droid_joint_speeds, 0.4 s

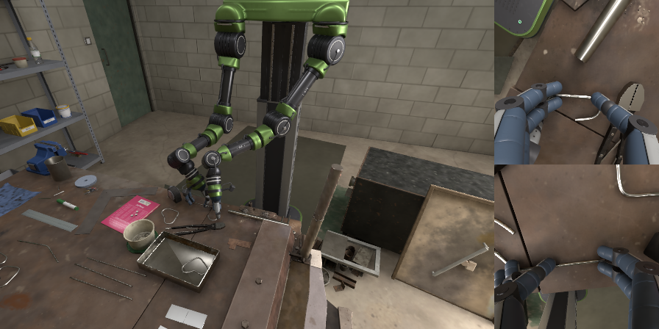R joints 8 13 79 40 -94 86, 554 -217 857, 2 -1 -100, -4 -100 1, 55, tips 0 -37 145, 12 35 147, -12 35 146. L joints -40 33 48 -40 -72 -100, 577 -109 857, -1 2 -100, 87 49 0, 37, tips 0 28 146, 12 -27 147, -12 -26 147. Torso joints 721. Camera 1288 271 1628, -79 -27 -55, -32 95 0

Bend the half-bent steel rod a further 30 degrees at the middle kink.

[0.00, 0.01, -0.01, 0.00, -0.03, -0.04, 0.54, 0.000, 0.000, 0.000, 0.000, 0.000, 0.000, 0.000, 0.003, 0.001, 0.00, -0.03, 0.06, 0.01, 0.02, -0.06, 0.66, 0.000, 0.000, 0.000, 0.000, 0.000, 0.000, 0.000, -0.002, -0.001, 0.000]
